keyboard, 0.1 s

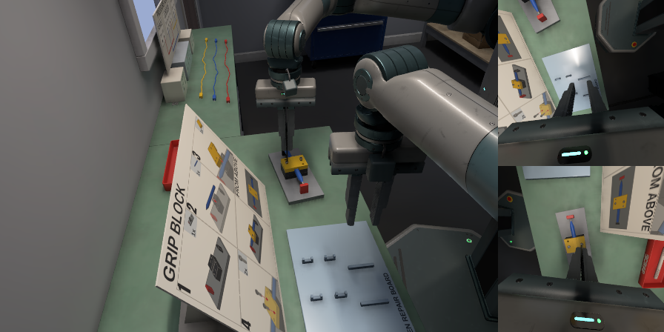R 50 493 671, 0 100 0, -99 0 12, 3. L 158 456 392, 0 100 0, 100 0 -7, 30. Base. Camera 597, -6 64 77, 100 9 0

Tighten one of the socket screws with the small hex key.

R> a1 q11 x3
